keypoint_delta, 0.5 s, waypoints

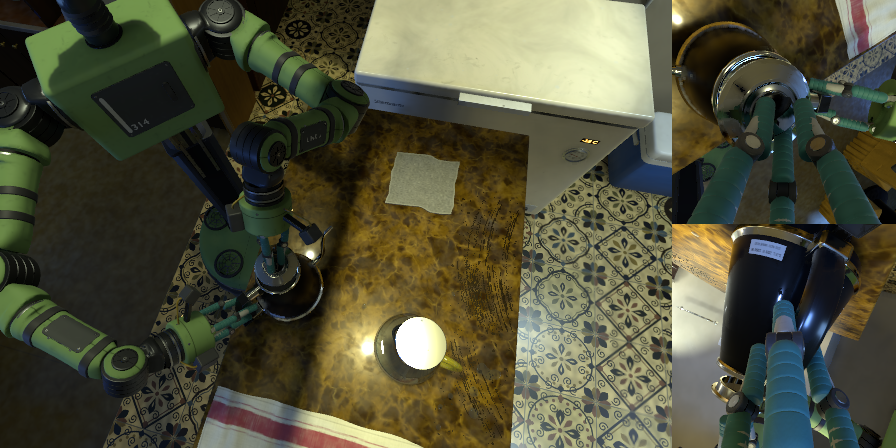R -219 742 113, 64 58 51, -70 71 8, 34. L -143 635 184, -6 87 -49, -10 -49 -86, 17. Camera 1831, -4 93 37, 100 4 0

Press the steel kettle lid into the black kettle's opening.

R499501500476524503524476497 L496525496501506512497490484
